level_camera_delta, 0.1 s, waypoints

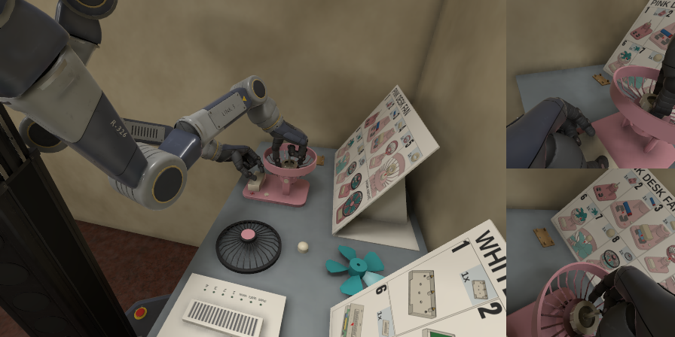R 92 383 633, 0 100 -1, 98 0 19, 31, tips 14 14 124, 15 78 125, 6 44 66, -10 42 58, -22 41 53. L -3 445 672, 62 70 -36, -52 2 -85, 18, tips 19 -25 124, 17 -71 125, 6 -44 73, -9 -40 64, -21 -40 58. Base. Camera 490, -2 54 84, 100 3 0

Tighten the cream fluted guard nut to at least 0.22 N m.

R500499502501423500499t501501500i500501500m500500508r500498506l501498505 L497511496499501503506t496505501i498497501m500500499r500500500l500500500 B500500500
